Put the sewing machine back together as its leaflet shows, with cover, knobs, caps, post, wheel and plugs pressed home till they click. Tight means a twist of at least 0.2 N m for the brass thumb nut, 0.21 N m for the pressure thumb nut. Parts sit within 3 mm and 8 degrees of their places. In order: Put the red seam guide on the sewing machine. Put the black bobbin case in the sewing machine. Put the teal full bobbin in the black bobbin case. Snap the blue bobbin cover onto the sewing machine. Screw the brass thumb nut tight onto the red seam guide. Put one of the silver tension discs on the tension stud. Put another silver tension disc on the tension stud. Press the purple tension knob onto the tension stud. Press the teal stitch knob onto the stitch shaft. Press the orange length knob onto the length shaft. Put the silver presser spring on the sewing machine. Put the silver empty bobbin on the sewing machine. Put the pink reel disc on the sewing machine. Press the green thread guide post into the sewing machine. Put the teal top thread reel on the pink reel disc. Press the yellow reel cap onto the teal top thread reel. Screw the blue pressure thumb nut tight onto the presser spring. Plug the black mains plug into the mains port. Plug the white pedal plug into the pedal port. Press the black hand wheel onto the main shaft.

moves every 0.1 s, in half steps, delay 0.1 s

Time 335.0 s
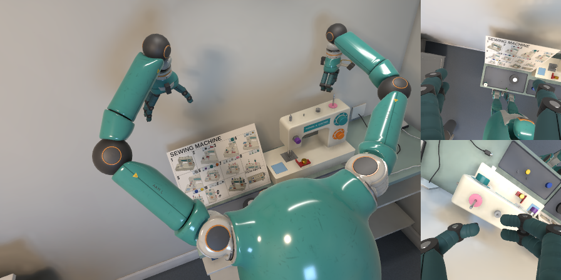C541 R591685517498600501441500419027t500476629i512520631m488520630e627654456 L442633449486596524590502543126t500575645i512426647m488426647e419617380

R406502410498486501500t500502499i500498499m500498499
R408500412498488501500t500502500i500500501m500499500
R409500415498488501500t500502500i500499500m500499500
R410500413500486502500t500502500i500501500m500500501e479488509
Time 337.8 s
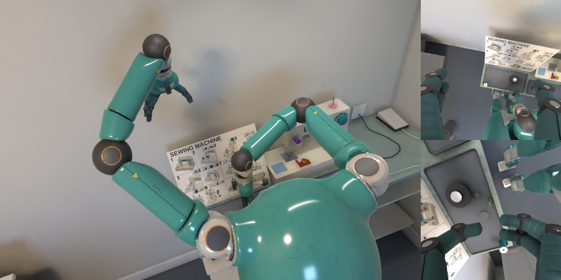C541 R496740424500600500503500400023t500480629i512520630m488519631e554672468 L442634449486596524590502543126t500575645i512426647m488426647e419617380

R502614500500488502500e493564496
R502590500500490502500
R502562500502494500500
R500530500
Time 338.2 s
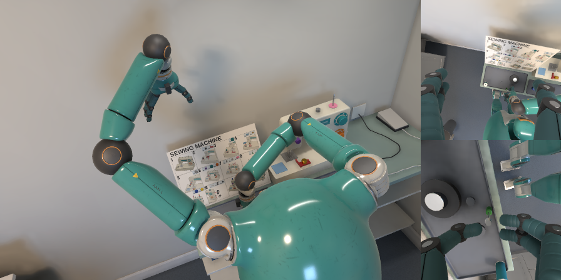C541 R496765424500600499512499401023t500480629i512520630m488519631e553686467 L442634449486596524590502543126t500575645i512426647m488426647e419617380

R500510498
hold
hold
R498502501500516500500
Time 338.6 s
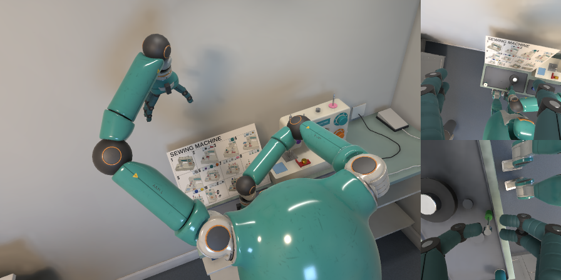C541 R496769424500600500513500401023t500480629i512520630m488519631e552689467 L442634449486596524590502543126t500575645i512426647m488426647e419617380

R497508503500536500500
R497516503500556500500
R499520504500572500500
R499522504500576500500
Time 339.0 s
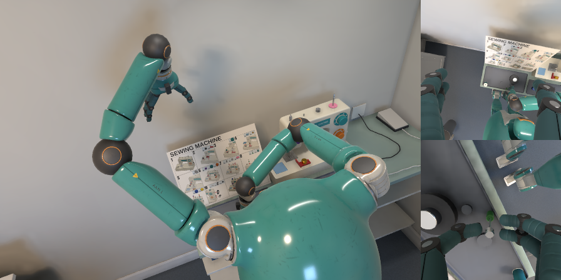C541 R495771424500600500482500402023t500480629i512520630m488519631e552691466 L442634449486596524590502543126t500575645i512426647m488426647e419617380

R497522503500570500500
R498526501500548500500
R500530500500526500500
R500526500
